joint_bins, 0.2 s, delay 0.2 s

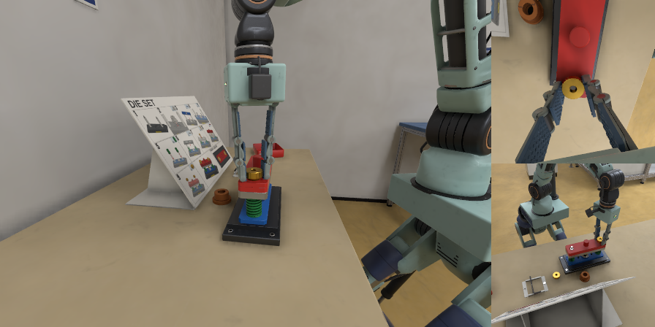R joints -19 21 -15 91 6 68 86, 522 69 135, 0 0 -100, -99 -14 0, 32. Torso joints 253. Base. Camera 565 467 272, -7 -95 -30, -100 7 -1

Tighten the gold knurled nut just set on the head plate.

117 130 114 128 134 128 205 1 128 128 128 128
